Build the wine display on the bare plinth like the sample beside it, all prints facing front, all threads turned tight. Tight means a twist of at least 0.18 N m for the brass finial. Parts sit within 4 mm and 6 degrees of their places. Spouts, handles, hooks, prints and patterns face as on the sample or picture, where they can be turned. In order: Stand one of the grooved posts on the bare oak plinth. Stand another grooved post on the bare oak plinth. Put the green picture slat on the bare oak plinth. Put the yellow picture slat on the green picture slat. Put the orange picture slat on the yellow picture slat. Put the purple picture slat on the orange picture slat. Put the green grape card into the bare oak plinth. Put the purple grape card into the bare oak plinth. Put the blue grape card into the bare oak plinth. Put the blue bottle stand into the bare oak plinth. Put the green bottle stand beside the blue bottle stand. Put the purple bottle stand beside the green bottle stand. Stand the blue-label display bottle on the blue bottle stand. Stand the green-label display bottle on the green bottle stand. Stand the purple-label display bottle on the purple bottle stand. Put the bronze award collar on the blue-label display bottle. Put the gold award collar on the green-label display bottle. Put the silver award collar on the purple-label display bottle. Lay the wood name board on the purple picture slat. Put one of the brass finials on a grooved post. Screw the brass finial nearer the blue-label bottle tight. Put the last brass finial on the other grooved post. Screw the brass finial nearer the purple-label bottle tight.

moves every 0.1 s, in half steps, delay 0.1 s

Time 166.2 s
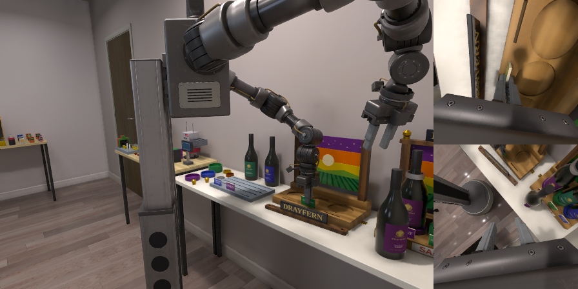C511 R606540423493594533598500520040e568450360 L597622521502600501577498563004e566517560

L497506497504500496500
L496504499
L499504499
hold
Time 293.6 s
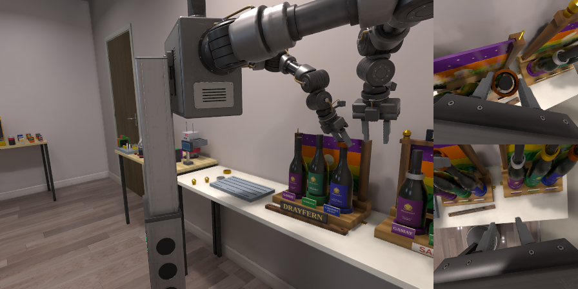C511 R620540445523594525573500431041e591457371 L630560513556582509516500401052e567470552

L499572499e497572500
L499566499e496568499
L499546501e496544502
L499526501
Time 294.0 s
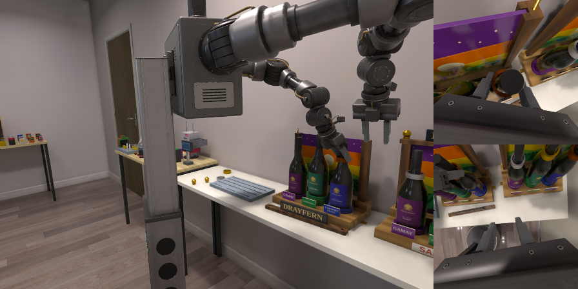C511 R620541445523594525573500431041e591457371 L630575513556582509516500401052e566482552

L499510501
hold
hold
hold
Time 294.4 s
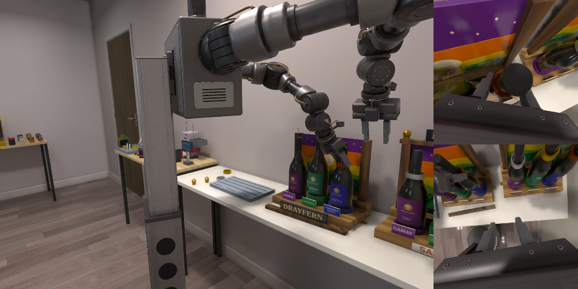C511 R620541445523594525573500431041e591457371 L630577513556582509516500401052e566483552

L500502500500500500520
hold
hold
hold
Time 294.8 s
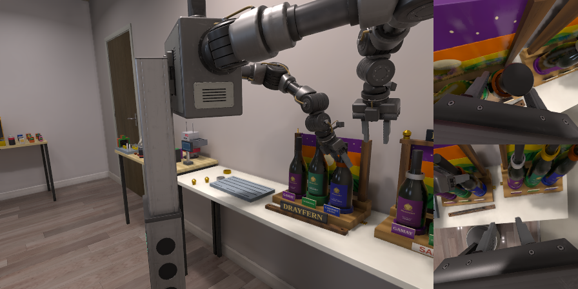C511 R620541445523594525573500431041e591457371 L630577513556582509516500401072e566484552

hold
L500498500
L493490499
L483476498
L466462498500498500500
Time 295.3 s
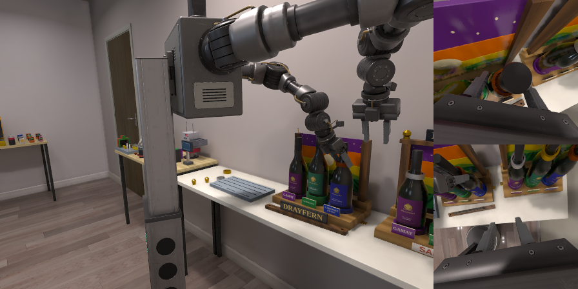C511 R620541445523594525573500431041e591457371 L628574513556582509516500401072e566482553

L443454502500496500500
L421462508500494500500
L404480520500490500500
L401496535500488500500e496492524
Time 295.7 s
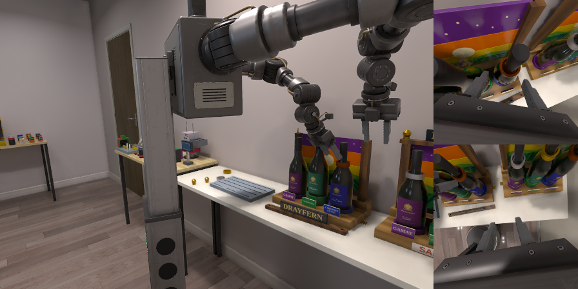C511 R620540445523594525573500431041e591457371 L611568515556582511521499402072e566477558

L407502549501488501500
L417502565501486501500
L427502577500486500500e497476533
L437502592500486500500e493472545
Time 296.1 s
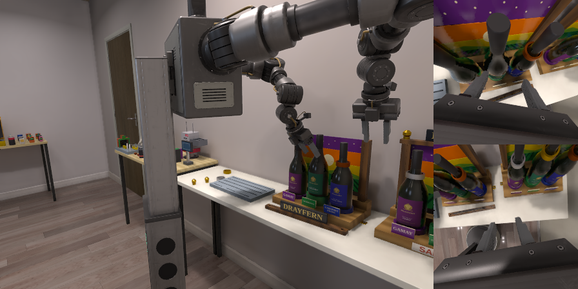C511 R620541445523594525573500431041e591457371 L596568527555582515528499404072e565474565

L448500605501486501500e485478563
L452502612501486501500e474492580
L455500612501486501500e468494586
L455504612501486501500e461496590
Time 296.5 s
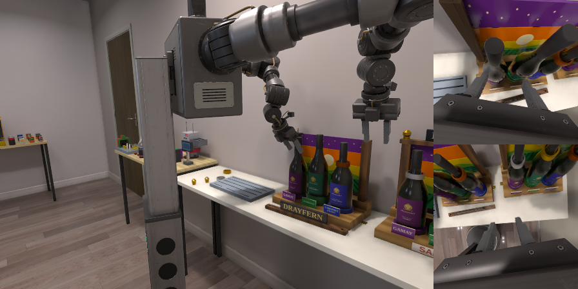C511 R620540445523594525573500431041e591457371 L586568549553582521537500407072e560471580

L458506609500488500500e448506602
L465514604500488500500e438518606
L475522603500486500500e428528605
L489530599500488500500e409542604
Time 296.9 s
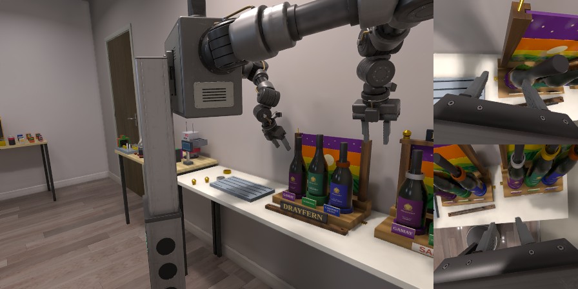C511 R620540445523594525573500431041e591457371 L579570570551582526546500411072e548474602

L497548596500488500500e402560600
L507558592500488500500
L515566589500488500500
L524572586500488500500
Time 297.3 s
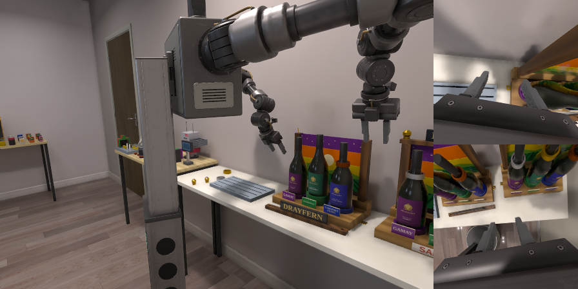C511 R620540446523594525573500431041e591457371 L580582590548582530554500416072e531485618

L525574584500488500500e455548521
L522566576499488499500e464548512
L517552560500492497500e479534505
L512534536500496497500
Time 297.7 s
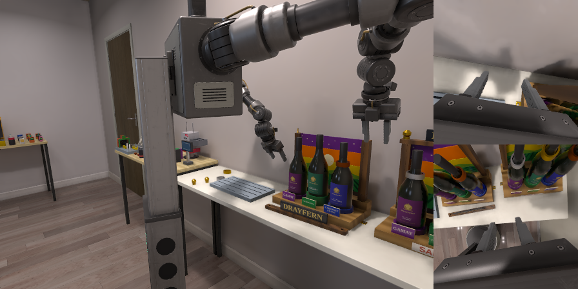C511 R620541445523594525573500431041e591457371 L585596606545582534560500420072e524493621

hold
L501502499
L501498496500500500500
hold
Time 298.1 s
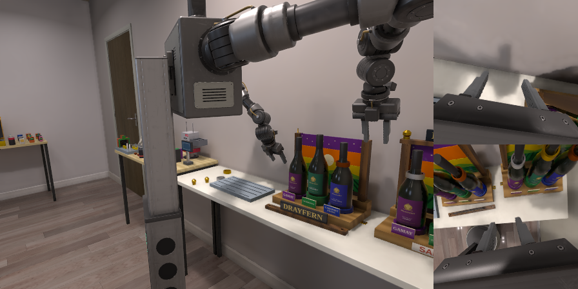C511 R620541445523594525573500431041e591457371 L585597608546582535561500421072e524494621

hold
B500500505
B500500519
L499500501 B500500538
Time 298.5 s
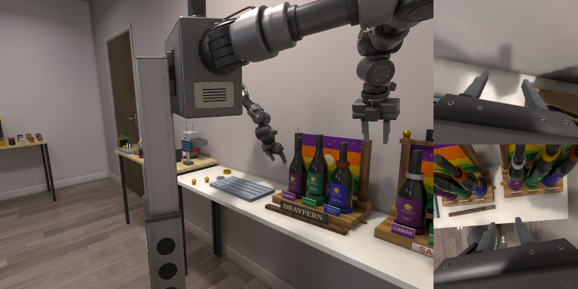C511 R621541448523594525574500433041e593457374 L583597609545582536562500422072e521494622

R499500504 L496500504 B500500553
B500500559
R499498507 B500500556
B500500544
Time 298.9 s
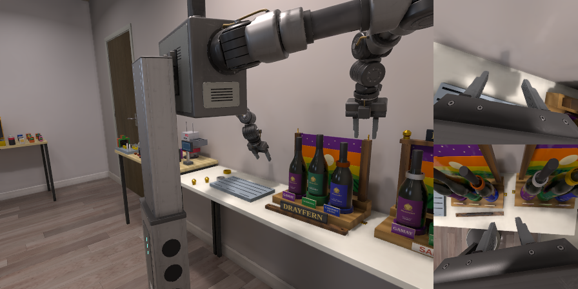C511 R623541473519594528584500445041e608457394 L560598626539582542574500433072e497494627

B500500525
hold
R503502491 L505498494
hold
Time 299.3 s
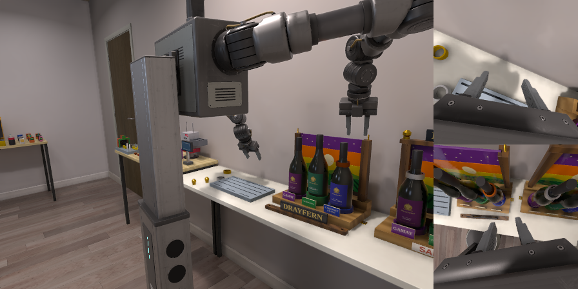C511 R624541479517594529586500449041e612457400 L553597629537582544577500436072e490494628

hold
R497498503
hold
hold
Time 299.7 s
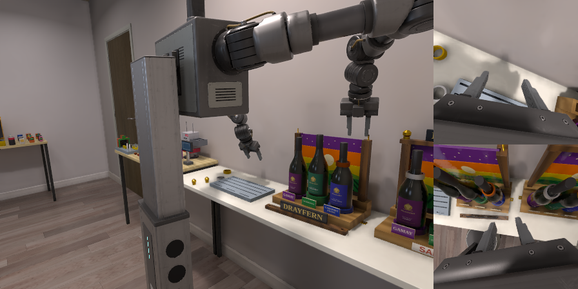C511 R623540479517594529586500449041e612457400 L554598629537582544577500436072e491494628

hold
L490504513500498500500
L477512533500494500500
L456520558500490500500
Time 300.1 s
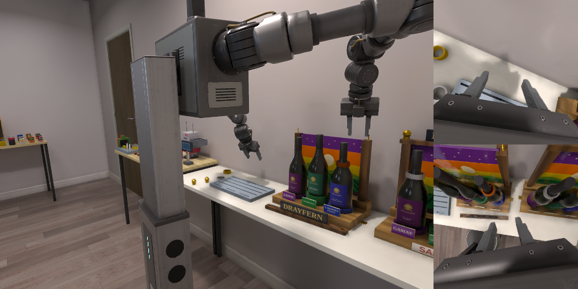C511 R624541478517594529586500449041e612457400 L552599632536582545578500438072e489495629

L445526575500488500500e444516513
L439530582500486500500e439518512
L437528584500486500500
L440526581500486500500
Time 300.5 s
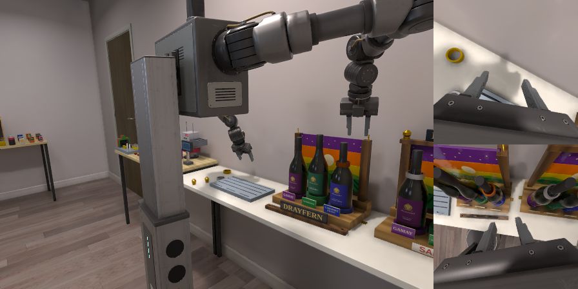C511 R623540479517594529586500449041e612457400 L540604649531582548584500445072e478498631

L440528581500486500500
L441528582501486499500
L439530582500486500500
L437528584500486500500
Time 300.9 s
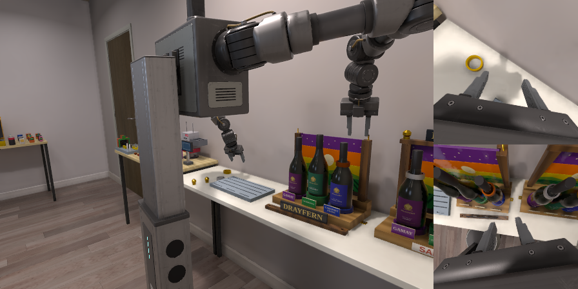C511 R624541479517594529586500449041e612457400 L528611666526582551589500454072e471501631

L440528581500486500500e494518495
L443530578501486501500
L452532568501488501500
L466536545500492500500
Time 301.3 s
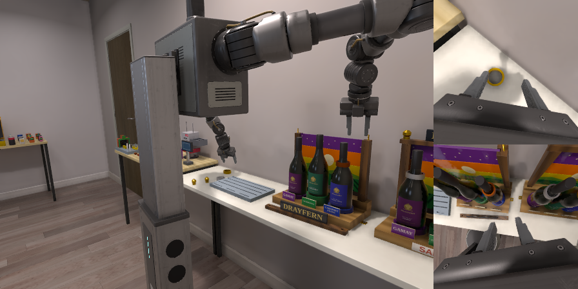C511 R624541479517594529586500449041e612457400 L515618683520582553593500464072e471506629

L485536519500496500500
L496524504
hold
hold
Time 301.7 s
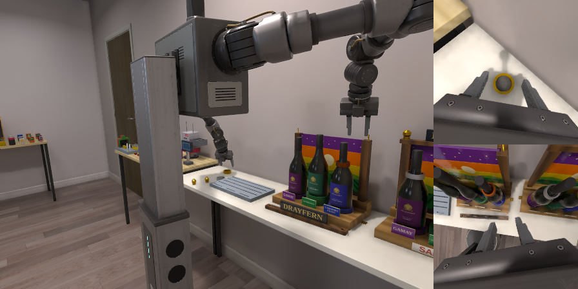C511 R624541479517594529586500449041e612457400 L514622685520582553594500465072e473512627

hold
hold
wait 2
L500512500
L500526500501500499500
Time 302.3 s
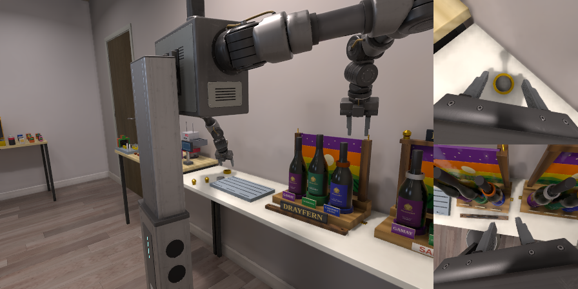C511 R623540479517594529586500449041e612457400 L514623685520582554594500465072e473512626

L500542497
L500548497
L501542499
L501530499
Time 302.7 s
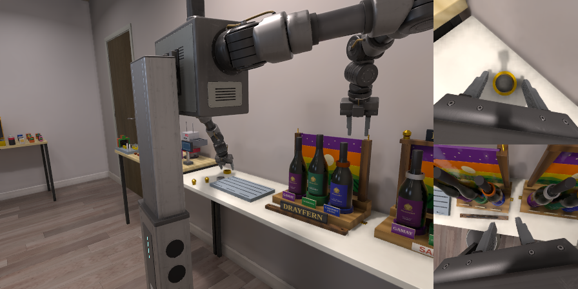C511 R623541479517594529586500449041e612457400 L514632685520582554594500465072e477523619

L500516500
hold
hold
hold
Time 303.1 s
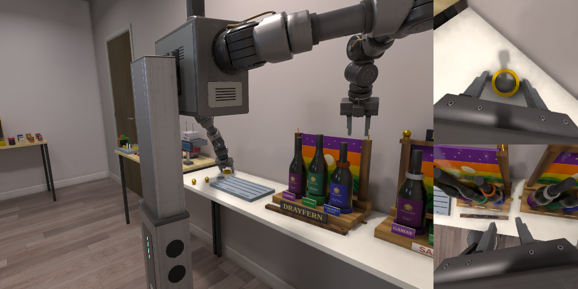C511 R623541478517594529586500449041e612457400 L514634685520582554594500465072e478526617

hold
hold
L500498500500500500495
hold
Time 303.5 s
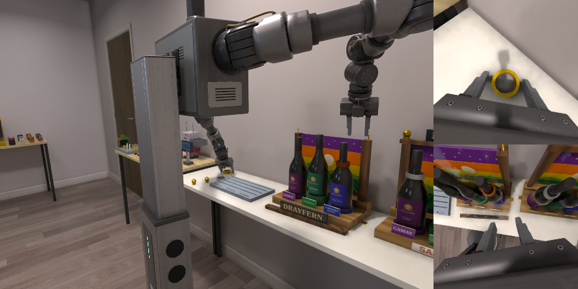C511 R624541479517594529586500449041e612457400 L514634685520582554594500465072e478526617

hold
hold
L499500499500500500495
hold
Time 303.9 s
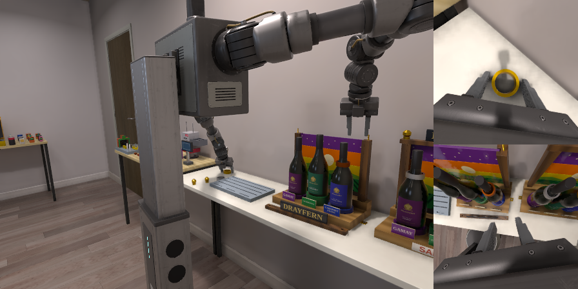C511 R623541479517594529586500449041e612457400 L514634684520582554594500465062e478525617

L500500500500500500495
hold
L500500500500500500495
hold
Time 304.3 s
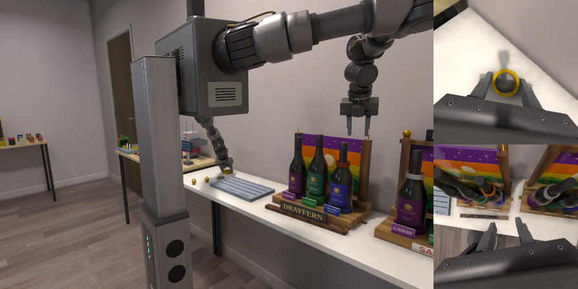C511 R624541479517594529586500449041e612457400 L514634684520582554594500465053e478525617

L500500500500500500495
hold
hold
hold
L500486500
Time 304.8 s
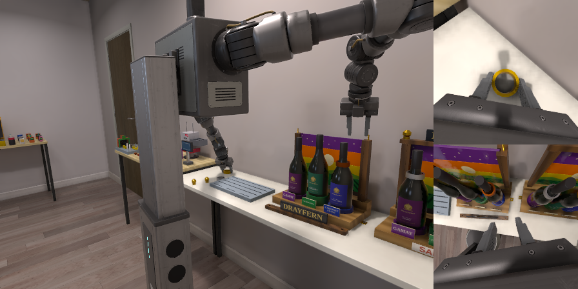C511 R624541479517594529586500449041e612457400 L514634684520582554594500465052e478525617

L501458499
L508434488500502500500
L520422467499508499500
L535424445499512499500e473414546
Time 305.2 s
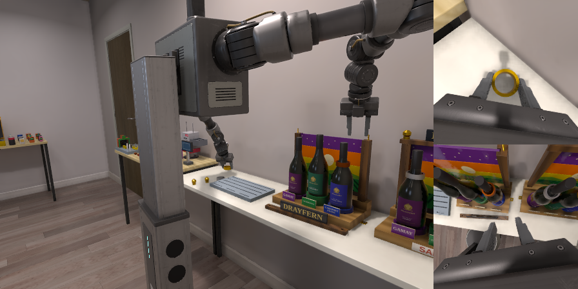C511 R623541479517594529586500449041e612457400 L517620680522582553592500462052e472511627

L548428429500514500500
L556436421499516501500
L557440419499518501500
L560440416500518500500
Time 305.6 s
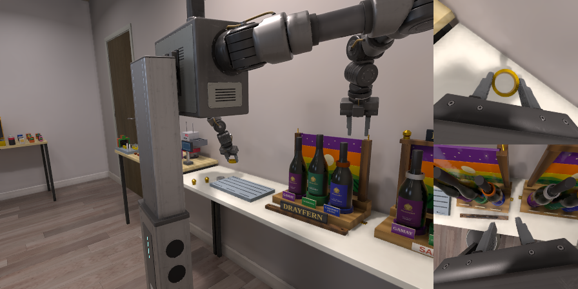C511 R624541478517594529586500449041e612457400 L526608666527582551588500453052e470499632

L557438416500518500500
L556438418500518500500e516464507
L557438419500518500500e523464505
L559440418500518500500
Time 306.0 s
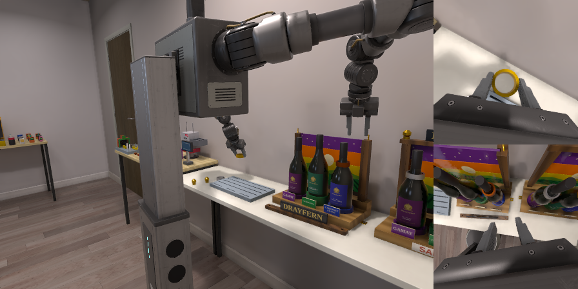C511 R623540479517594529586500449041e612457400 L538595649534581547581500442052e472491634

L559442418499518501500
L556442418499516501500
L557438416500516500500
L556440418500518500500e555472491
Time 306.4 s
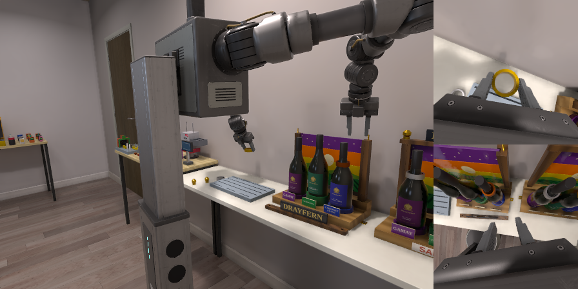C511 R623541479517594529586500449041e612457400 L551581629540582542572500431052e480486633

L556440418500518500500e563470486
L557440416500518500500e570468481
L559442415500516500500e576470478
L559446415500516500500e580470471
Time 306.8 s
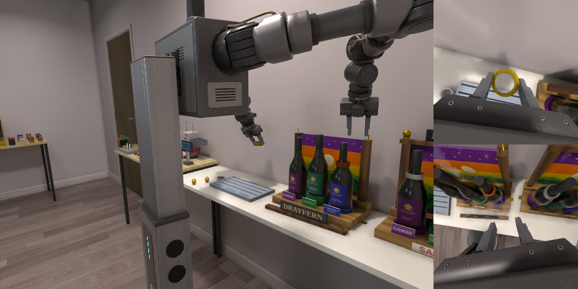C511 R623541479517594529586500449041e612457400 L561570614544582537564500423052e494480629

L558450412499518501500e580468465
L558456412499518501500
L561458409500516500500
L560462408500516500500
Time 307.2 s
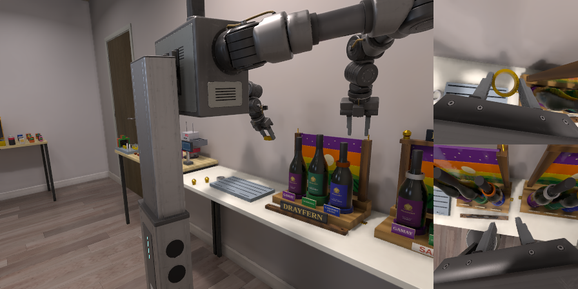C511 R623540479517594529586500449041e612457400 L573561596548582531554500416052e510474621

L561460409500518500500
L563460408500518500500e571474443
L561462406500518500500e568470437
L560462408500518500500
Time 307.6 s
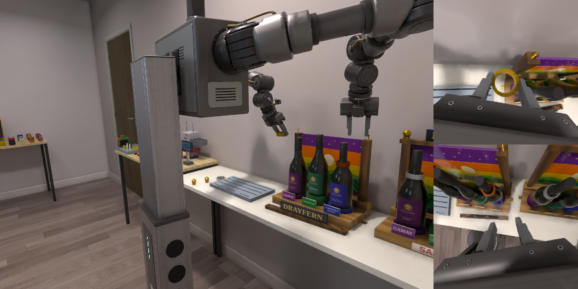C511 R624541479517594529586500449041e612457400 L586553576552582525543500410052e525469609

L560462408500518500500
L561460406499516499500
L561462406499518499500
L560460408500518500500
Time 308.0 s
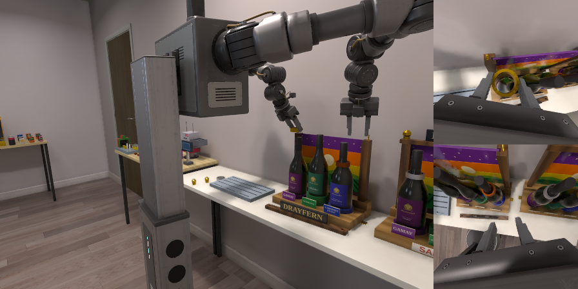C511 R624541479517594529586500449041e612457400 L598545557554582518531500405052e536465595

L560460411500518500500e542476430
L558464412500516500500e536476430
L553474418499516499500
L541490437500512497500
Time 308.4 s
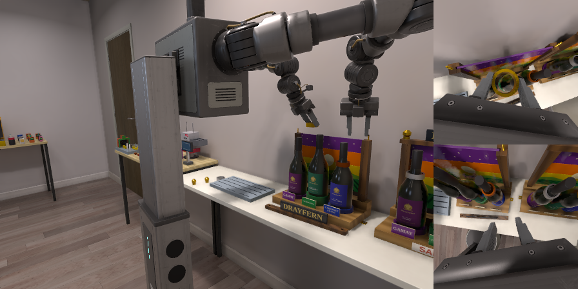C511 R624540478517594529586500449041e612457400 L610538538556582511520500402052e543461581

L524516463501508499500
L511530483500504500500
L503530494
L500522500
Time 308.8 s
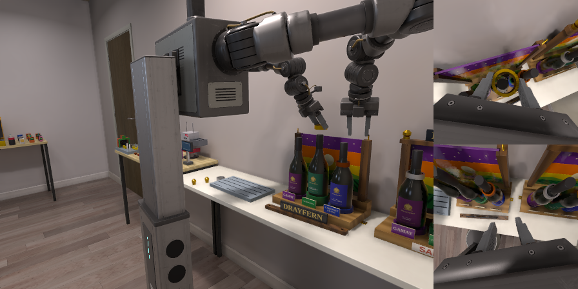C511 R624541479517594529586500449041e612457400 L614543533556582509516500401052e546464576

L499512501
hold
hold
hold
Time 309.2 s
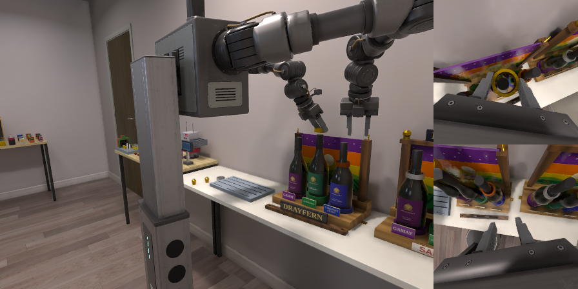C511 R624541479517594529586500449041e612457400 L614544533556582509516500401052e546466576

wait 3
L497512503
L496528504
L497548503
L499564501
